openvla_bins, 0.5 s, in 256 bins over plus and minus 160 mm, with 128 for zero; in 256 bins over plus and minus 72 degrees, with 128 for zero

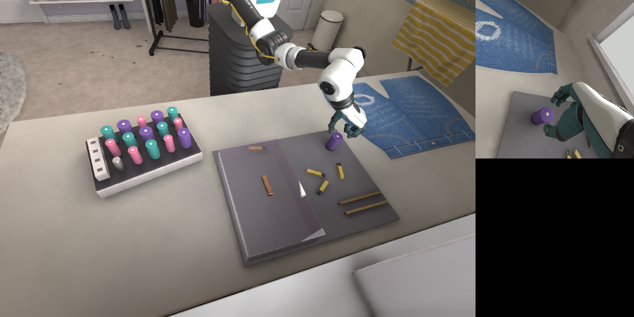R 348 -91 739, -7 57 82, 99 17 -3, 46, tips 15 16 124, 24 77 125, 6 77 125, -10 40 66, -21 39 60. Base. Camera 621, 8 -57 -82

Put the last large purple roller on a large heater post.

126 145 153 128 128 128 97 128 137 127 128 123 128 128 124 127 128 128 128 128 128 127 128 128 128
